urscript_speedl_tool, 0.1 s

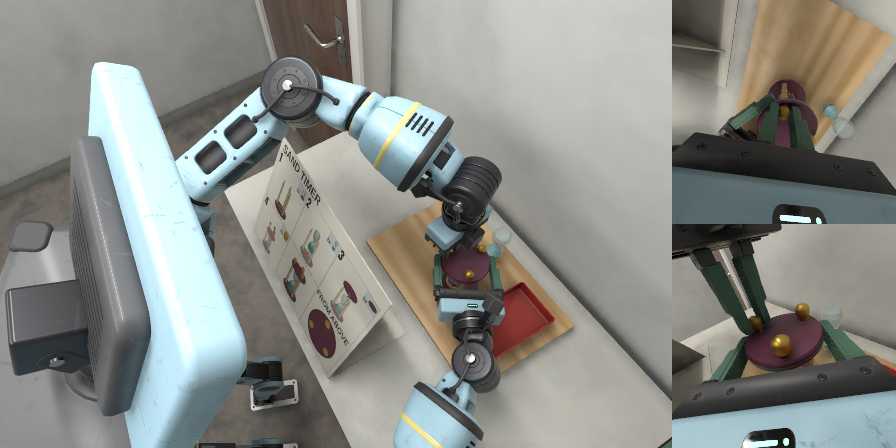R 183 753 328, 8 14 99, 100 1 -9, 95. L 153 723 348, -1 100 0, 80 1 60, 16. Base. Camera 886, -9 86 50, 100 10 0

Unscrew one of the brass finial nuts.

speedl(in_tool([0.000, 0.000, 0.000, 0.00, 0.00, 0.00]), a=5) # right
rq_move(60) # right
speedl(in_tool([0.004, -0.009, 0.000, -0.05, 0.00, -2.27]), a=5) # left
rq_move(240) # left
set_base([0.000, 0.000, 0.00])
